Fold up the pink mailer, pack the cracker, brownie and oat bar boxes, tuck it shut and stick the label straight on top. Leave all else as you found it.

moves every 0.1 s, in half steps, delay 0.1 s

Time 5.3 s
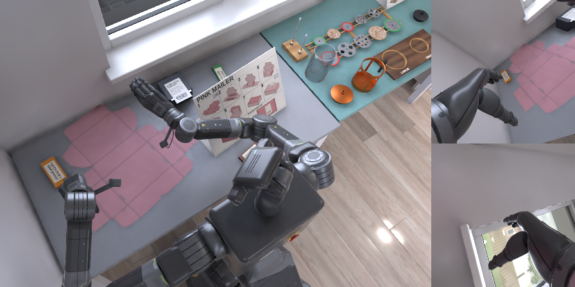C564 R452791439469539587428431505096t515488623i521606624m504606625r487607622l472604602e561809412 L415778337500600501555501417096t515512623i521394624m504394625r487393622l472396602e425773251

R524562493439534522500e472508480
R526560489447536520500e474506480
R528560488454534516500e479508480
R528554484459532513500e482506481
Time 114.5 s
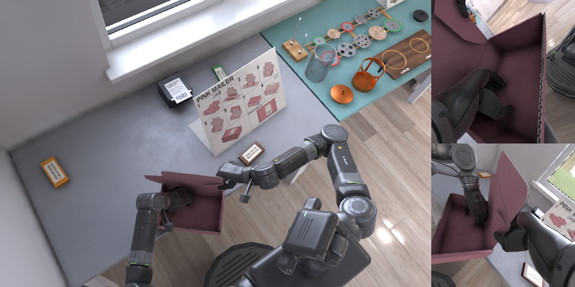C564 R521821360481598493418488557000t533549618i521560627m505545621r488547619l472552609e617791390 L482856350498600502414500449049t515486624i521422625m504421625r487420621l473419609e455809263

Ll499498500
Li500496501l499498500
Re501514495
hold
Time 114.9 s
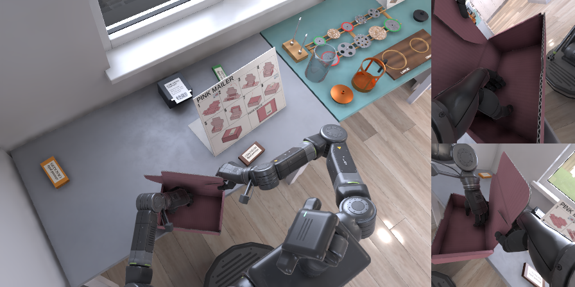C564 R521821359481598493418488556000t530550618i518560627m505545621r488547619l472552609e617791390 L482856350498600502414500449051t515486624i521421625m504419625r487420621l472417609e455809263

Lm500501500
R496508498 Lm500502500
hold
Lm500502500l499500500
hold
Ll499500500
Li501495500l500500501
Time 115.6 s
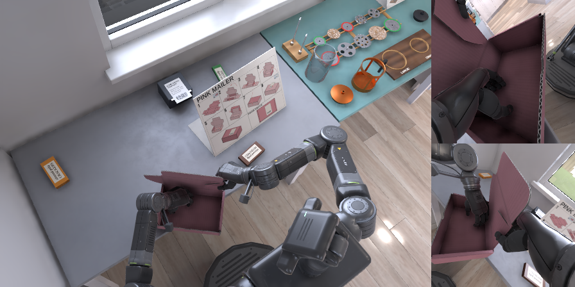C564 R521821359481598493418488556000t530550618i518560627m505545621r488547619l472552609e617793389 L483856350499600502414500449050t515486624i521421626m504421625r487420621l472418609e455809263

Ll500500501
Ll500501500
hold
L502500499l500499499
L502494499i500495501m499499500l500499499
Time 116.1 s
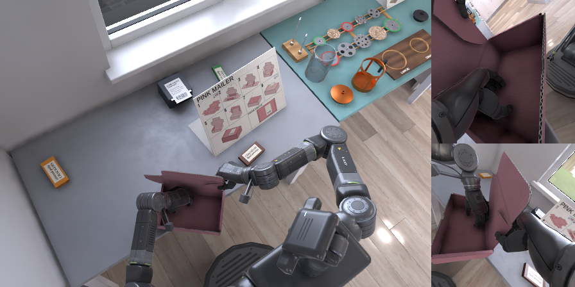C564 R521821359481598493418488556000t530550618i518560627m505545621r488547619l472552609e617793389 L483856350498600502414499450050t515486624i522421625m504421625r487420621l473419610e455809264

R495508508492498502500 L500490500
R493510523486496511500 Li499499500l500499500
R492510537480496517500 Li499504499
R492510545479496519500
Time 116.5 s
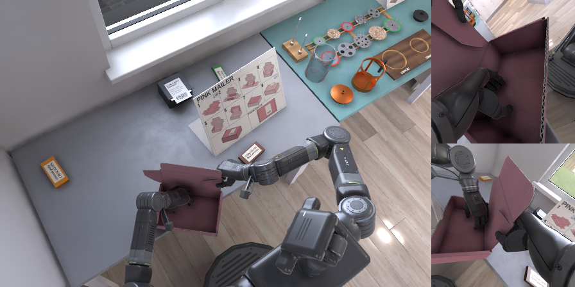C564 R519821362476596488418486556000t530552617i518560627m505545621r488547619l472552609e620793389 L482855350498600501414499450053t515486624i521417626m503420625r487420621l473418609e455809264

R487510545477498520500 Li500503500
R484506544477498520500 Ll500501500
R482504543476496519500
R481504542476496519500
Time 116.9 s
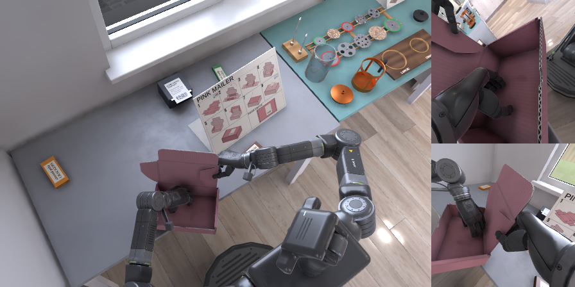C564 R516822371464589473419484556000t530552617i518559626m505545621r488547619l472552609e630794387 L483855350498600501414499450051t515486624i521420626m503420625r487420621l473418609e454809264

R478502537475498520500 L502500499
R479502531471498522500
R478504529467498522500
R477504528466496520500
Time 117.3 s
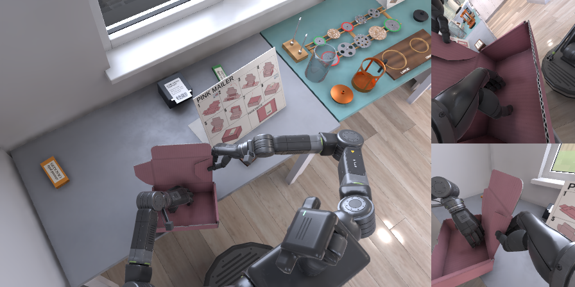C564 R511823377453577456420483557000t530552618i518559626m505545621r488547619l472552609e632795386 L483855350498600501414499450051t515486624i521421626m503420625r487420621l473418609e454809264

R476502526465496519500
R475500524464498517500
R472502524463498515500
R470500520462498514500
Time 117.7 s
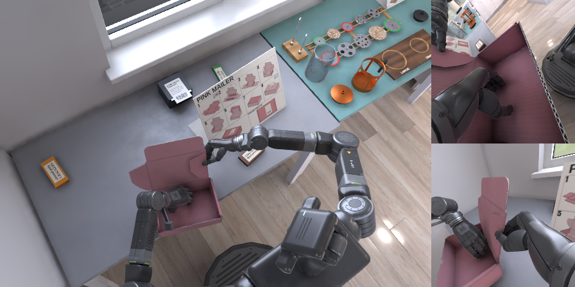C564 R506824383447559439420488559000t530551618i518558626m504546621r488547619l472552609e629797386 L483855350498600501414499450051t515486624i521420626m503420625r487420621l473418609e455809264

R476498514469498511500 Li501501499
R490496506484500507500t490521488i502479491
R498494501493500504500
Rt491522487i503481492m500497498
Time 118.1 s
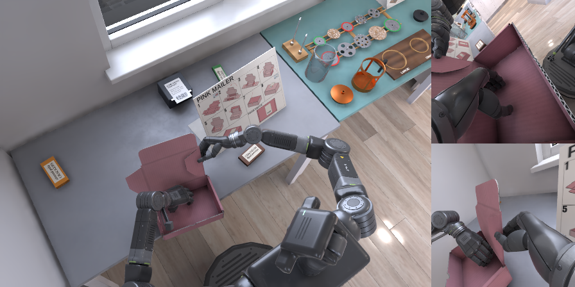C564 R501824385445545430420493559000t530549619i517557626m504547622r488547619l472552609e623804383 L483855351499600501414499450051t515486624i521420625m503420625r487420621l473418609e455809264

R502496499 Li501502501
R502498499
R504500491507498503500
R503502482515496505500
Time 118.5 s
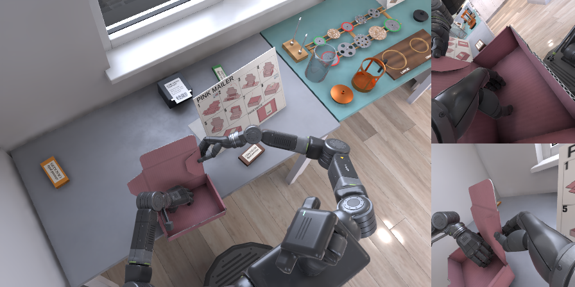C564 R501824385444545430420492559000t531548620i520558626m504547622r488547619l472552609e623805383 L483855350498600501414499450051t515486624i522420625m503420625r487420621l473418609e455809264

R507498473521496508500
R512496470525498511500t489523486 Li499501500
R513496467526500512500 Li499500500
R512496470525500511500e524498497 Li499499500
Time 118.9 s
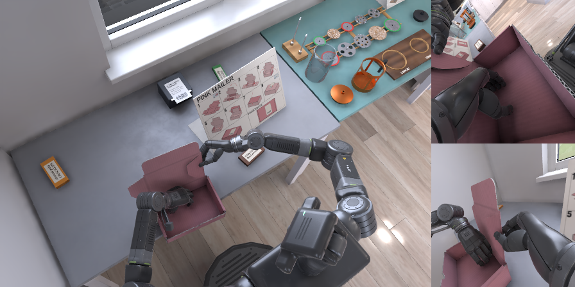C564 R503823381443551436419480556000t532549619i520558626m504547621r488547619l472552609e626805382 L483855350498600501414499450050t515486624i522422625m503420625r487420621l473419609e455809264

R507500477516498507500e513496499 Ll498499500
R503502486e504500500 Li500499500
hold
hold
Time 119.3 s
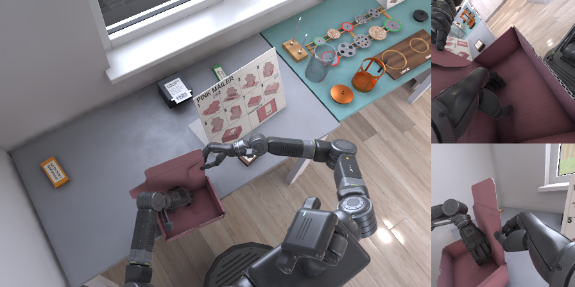C564 R504823378440556443421468553000t532549619i520558626m504547621r488547619l472552609e629804382 L483855350498600501413499450050t515486624i521421625m503420625r487420621l473418609e455809264

hold
L500504500l498499500
R500502493t496517491i500484494 L500510500
R500496488489504497500t496506498i500495499m500499500
R499490487484508496500t499500500i500501500m500501500l500501500 L500504500
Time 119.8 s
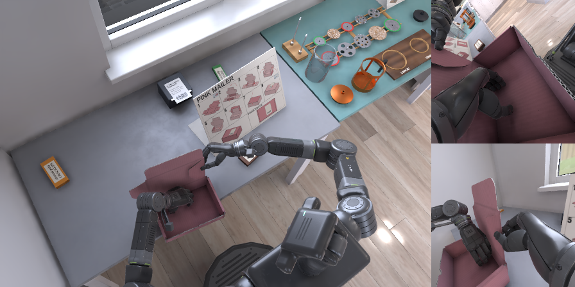C564 R504823378440556443421468553000t532549619i520558626m504547621r488547619l472552609e629804382 L483856350498600502413499450050t515486624i521421625m503420625r487420621l473418609e455809263

R496486486478512494500t499499500i500502500m500502500r500502500l500502500 Ll498500500
R497484488478514494500t499502499i500500499m500499499r500501500l500501500
R500484488478514494500t500503498i500499500m500498499r500501500 Lm501500500l498500500
R500486488479512496500t500502498i500502500m500500499r500503500l500503500 Li500498500
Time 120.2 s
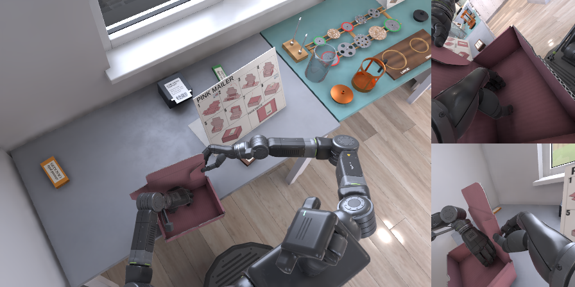C564 R504822376438552442424477561000t532544621i520560626m503551623r488548619l472553609e631800384 L483856350498600502414500450050t515486624i521422625m503420625r487420621l473418609e455809263

R500488488479512496500t494492500i500508499m500509500r499515501l500509500
R503490489483512494500t492494502i501503499m501506500r499510502l501507500
R513490495492508491500t489487503i501506499m501511501r500511502l500510500 Lm500501500
R525492499502504487500t487487502i501501500m502510501r500506501l500508500
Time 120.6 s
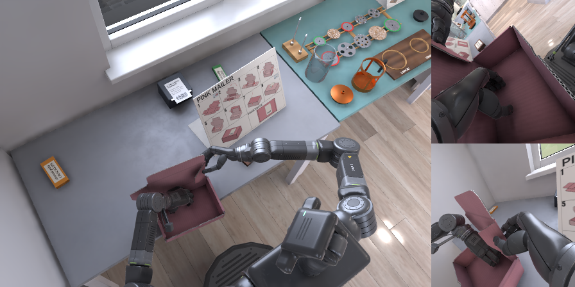C564 R504819374434546441430490570011t526537622i520566626m503559624r487559620l473560609e632803382 L483856350498600502414500450050t515486624i521421625m504420625r487420621l472418609e455809263

R541492503507502484500t488484500i500506499m502515500r500511501l500512500 Li501498501
R559494505509504480500t495492500i500505499m501507500
R582494498511508475500t500497501i500504499m500502501r500506500l500505500
R598496488513512471500t502501501i500501500
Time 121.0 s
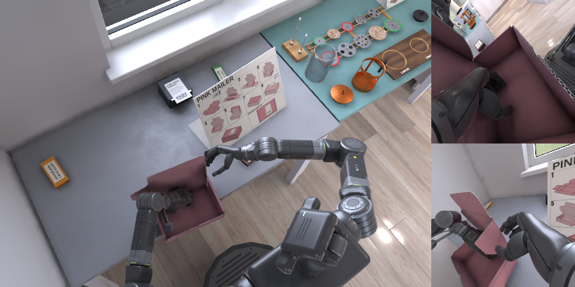C564 R512818375437554444431495572037t513521624i521573625m505574624r487569622l473572609e638800382 L483856350498600502413500450050t515486624i521421625m504421625r487420621l472418609e455809263

R584496473515508470500i500498501m499498501 Li501497500
R556496457518498471500t501504500i500499501m500498500r500497500l500497500e525468504
R528498446520486474500i500496500m500496500
R514502441521476476500t500504499i500498499m500498499
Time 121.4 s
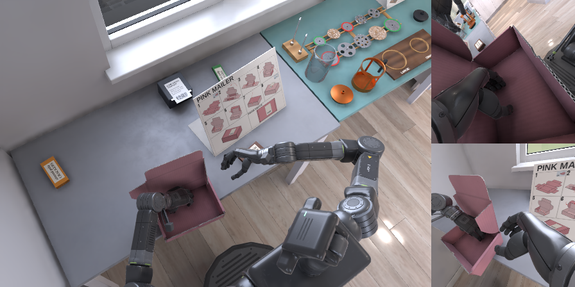C564 R529818370447571454434500575034t515523625i521573626m504571625r487571621l473573609e649794381 L483856350498600502414499450050t515486624i521421625m504421625r487420621l472418609e455809263

R506506436519472477500t501514497i500492499m500496499
R500506433519470477500t500503500i500496500m500496500r500497500l500497500
R489510427519470477500t500501501l500496500
R481512430518472480500t500497501m500501500r500497500 Ll499500501
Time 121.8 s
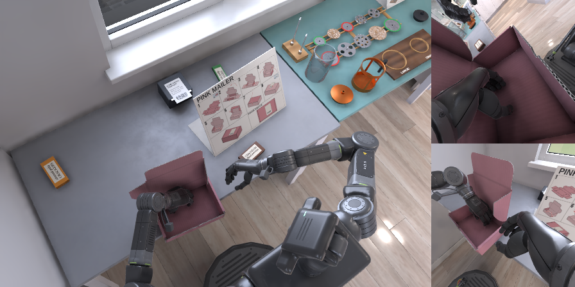C564 R532820358468585458422502563019t516533623i521566625m504567625r487568621l473570609e642793384 L483856350498600502414499450050t515486624i521421625m504421625r487420621l472418609e455809263

R486506453513482487500t501511497i500494499m500498499
Rt500501500i500499500m500499500
Rt501508498i500496499m500497500 Ll499500500
R501500502t499493502i500501501m500500501 Ll499499500
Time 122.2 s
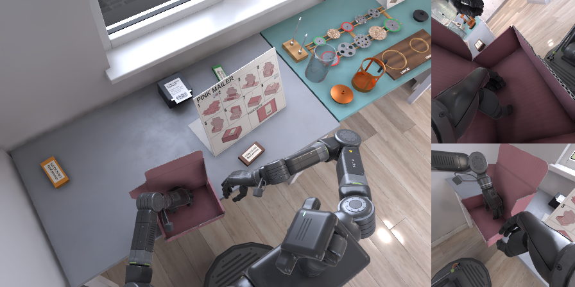C564 R530822348482591463415504552013t516536623i521563625m504565624r487565621l473567609e630794387 L483856350498600502413500450050t515486624i521421625m504421625r487420621l472417610e455809263

hold
L487492487l499499499
L464472463l499499499
L459444447i499500500l500501499
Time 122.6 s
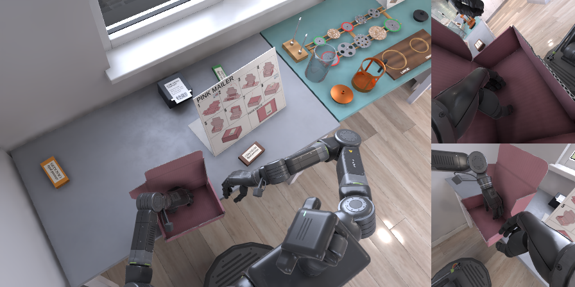C564 R530822348481591463415504552019t515530624i521564626m504565625r487565621l473567609e630795387 L482856349498600501414499450051t515486624i522419626m504421625r487420621l472417610e454809263

L481424444i499502500
L505412446m500499500l501502500
L519408449
L515418459495494496500
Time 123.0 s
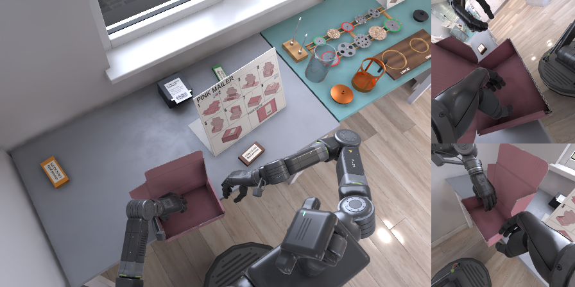C564 R530822348481591463415504552020t515529625i521564626m504565625r487565621l473567609e630795387 L477843339498600502414499450050t515486624i521420626m504421625r487420621l472418609e449802253

L507438473488486488500
R482498490501494495500 L494456482483478482500
R449500472506480490500 L485466486480476482500
R422502458510470485500e372492516 L475472485480474482500
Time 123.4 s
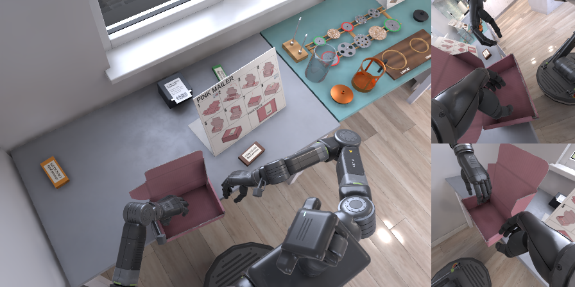C564 R529822348483591463414505552020t515529625i521564626m504565625r487565621l473567609e628795387 L479829332504600495418501443051t515486624i521421626m504420625r487420621l472419609e447797248

R416508457510468482500 L467476484480474482500
R424510462512468481500 L461480481482474481500
R431512466511468484500 L457482482482474481500
R437514468511466484500 L450488479480474482500
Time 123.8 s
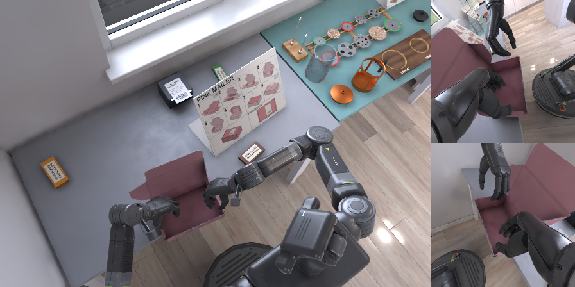C564 R514824340502595467406513533020t515529625i521564626m504565625r487565621l473567609e602793389 L473824328519597484430502428051t515486624i521421626m504420625r487420621l472419609e446794246

R443518471511468484500 L447492481481474483500
R446524479511468484500 L440492485484476484500t500499500i500501500r500503500l500502500
R447530489511466487500 L434486490488478484500t500489499i500506499m500503499
R447540508511466487500 L433480498493478484500t500498500i500502500m500502500r500502500l500503500
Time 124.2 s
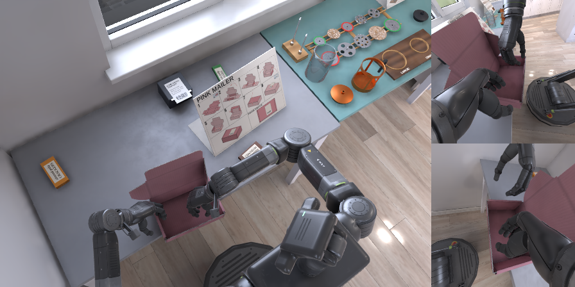C564 R501828334520595478403523511020t515529625i521564626m504565625r487565621l473567609e582789384 L462822324535591477445500417050t515486624i521421626m504420625r487420621l472419609e445791242

R441554530509468488500 L436480506494478485500t500497500i500504500m500505500r500504500l500504500
R445566544508470490500 L440480512494478485500t500498500i500504500r500505500l500506500
R455570550508474493500 L446482518494480485500i500505500m500505500r500505500
R471570545506480494500 L452484524494480485500t500497500i500505500m500504500r500505500l500505500
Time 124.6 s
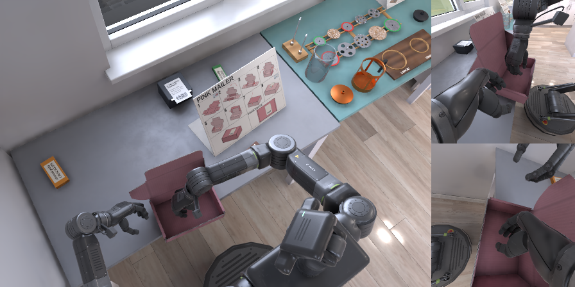C564 R490839339533594490406532491020t515529625i521564626m504565625r487565621l473567609e570789377 L449819325549584479458502409040t515481624i521426625m504425625r487425621l472424609e444790245

R484566533 L458486527492480486500t500497500i500504500m500504500r500504500
R493558520 L463488531492478486500i500505500m500504500r500505500l500505500
R501546509e497516490 L467490534495478487500t500497500i500504500m500504500r500504500
R501528502 L472492542495476484500t500497500m500504500e498494540
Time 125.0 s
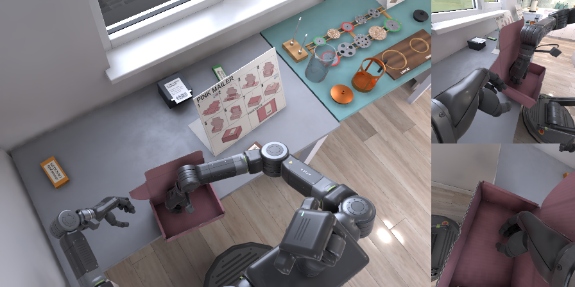C564 R485853347537593495408535483020t515529625i521564626m504565625r487565621l473567609e566793372 L439816330561577483472501404031t515477624i521432625m504430625r487431621l473429609e444790253

R503512501 L476494549498474478500t500497500m500503500
Ri500502500 L479496559501474478500t500497500i500503500m500504500r500503500l500503500
L480498568501480483500t500496500
Ri500504501m500504502 L482500571501486490500
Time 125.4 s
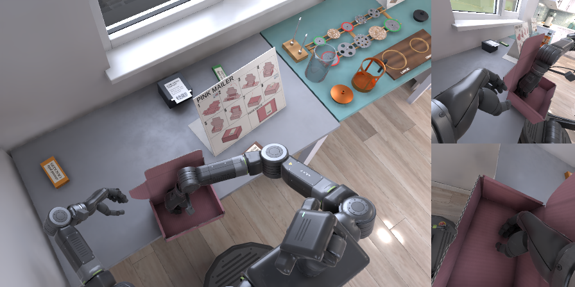C564 R485856347535594495407534483017t515529625i521562625m504562624r487564621l473567609e566794372 L434815341574567493489502401024t515474624i521435625m504434625r487434621l473432609e444790262

R507506500r500501501 L488502570t500493499i500504499m500502500
Ri500505501m499506502r500502501 L502504559t500499500i501500500m499500500
L522502545t500495499i500503499m500501500
Ri500506502m499507503 L538502529t500502501i500498501m500500501
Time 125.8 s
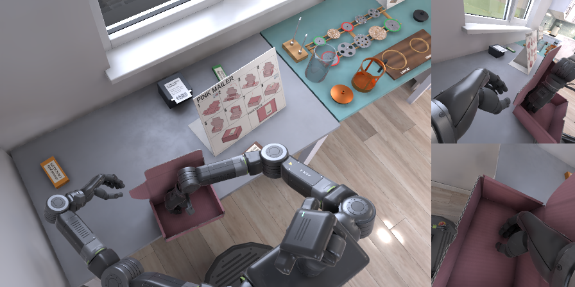C564 R485856347535594496407534483018t515529625i521562625m504562624r487564621l473567609e566794372 L432815355577563498496503400015t515468624i521439625m504437625r487436621l473434609e447787278

L547500516
Ri500506502m500507503 L539500507
Rm500507503r500502501 Lm500500499
R505508501i500507502m500508503 L507498500
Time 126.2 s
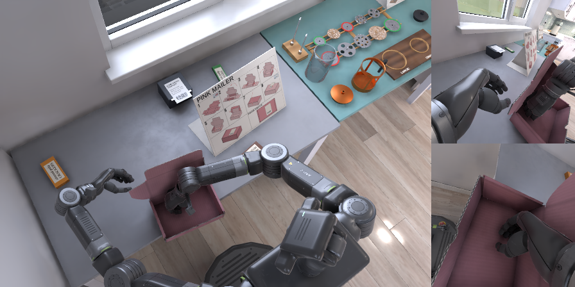C564 R485855347535594496407534483018t515529625i521562625m504562625r487565622l473567609e566794372 L439816359577564498495503400018t515470624i521437626m504437626r487436621l473434609e448791276

Ri500507501
hold
Ri500508501m500509503r500502500
hold
L502496499
Ri501508502m500510503 L504494495
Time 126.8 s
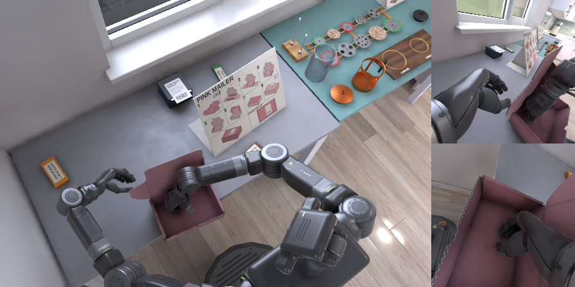C564 R485855347535594496407534483019t515529625i521563625m504563625r488565622l473567609e566793372 L440816359577564498496503400018t515470625i521437626m504437625r487436621l473434609e448791276

hold
hold
hold
R504512500m499510504 L508502493500498496500t500502500i500498500m500498501r500498500l500498500
R504516500m499511504 L514504485499496494500
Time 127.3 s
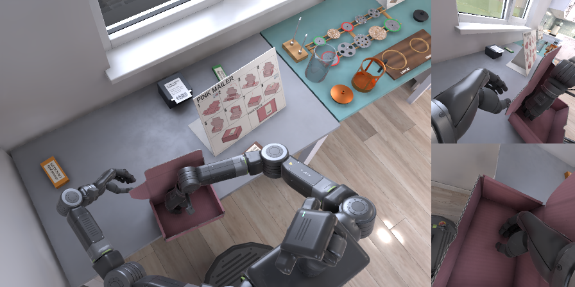C564 R485855347535594496407534483019t515529625i521564625m504563625r488566622l473567609e566793372 L440815358577564498496503400018t515470625i521437626m504437625r487436621l473434609e448791275

Rr500500501 L516506479499492491500t500505500i500495500m500495500r500495500l500495500e495516456
Ri501509502 L515502482502490492500t500503500i500498500m500498500r500498500l500498500
Ri501510502m499513504l499500500 L513502483502490492500t500508500i500495500m500494500r500495500l500495500
L514500485501490490500t500505500i500499500m500499500r500499500l500499500
